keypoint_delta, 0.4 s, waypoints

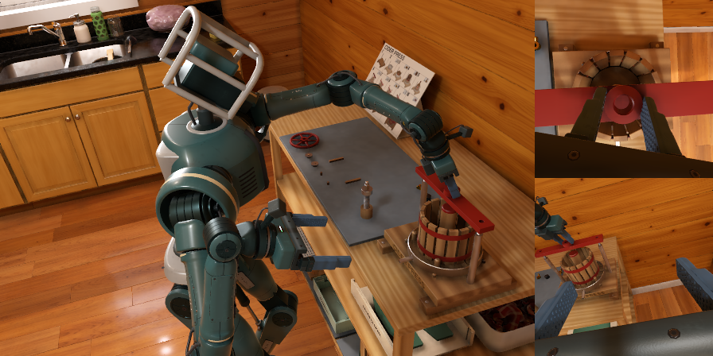R 58 608 683, 92 32 24, 25 0 -97, 110. L 403 764 1026, 40 92 0, 0 0 -100, 39. Base. Camera 1047, -6 55 83, 99 10 0

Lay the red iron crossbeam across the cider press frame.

R499500500499499500499499500 L498503500500499509500499490 B500500500
